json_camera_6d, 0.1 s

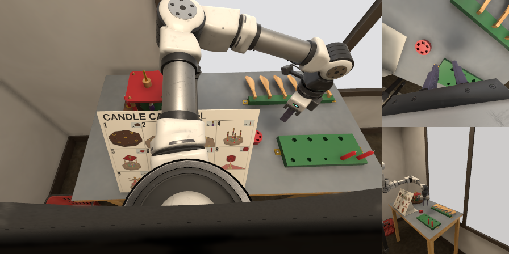R 329 -43 622, -1 49 87, 69 -63 36, 34. Base. Head -2 60. Camera 652, 0 -50 -87
{"arm": {"position": [0.329, -0.043, 0.622], "rotation": [-0.726, -0.602, 0.331, 0.687, -0.631, 0.361], "gripper": 0.034}, "base": [0.000, 0.000, 0.000], "head": [-0.033, 1.047]}

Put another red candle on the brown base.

{"arm": {"position": [0.385, -0.011, 0.603], "rotation": [-0.696, -0.626, 0.352, 0.718, -0.607, 0.340], "gripper": 0.034}, "base": [0.000, 0.000, 0.000], "head": [-0.033, 1.047]}
